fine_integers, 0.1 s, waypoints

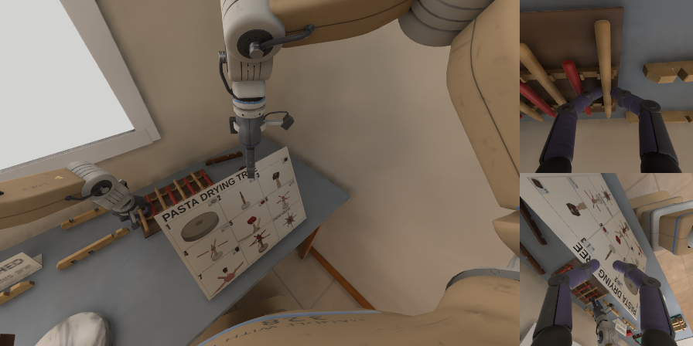R 403 -94 313, 0 2 -100, -96 27 1, 19, tips 0 -18 146, 0 17 146. L 566 307 31, 35 14 -93, -37 93 0, 6, tips 0 12 145, 0 -11 146. Base. Camera 99 -23 613, 67 -21 -72, -29 -96 0
40313,-9446,31273,-18976,24939,223,1886,0,-1819,14575,0,1728,14611,56558,30714,3108,-5124,27120,1041,645,0,1226,14499,0,-1079,14592,0,0,0

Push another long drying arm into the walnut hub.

41284,-11222,31270,-17680,25700,-122,1907,0,-1836,14578,0,1764,14623,56503,30777,4903,-5126,27122,1047,0,0,-500,13642,0,1503,13203,-1,-7,-1
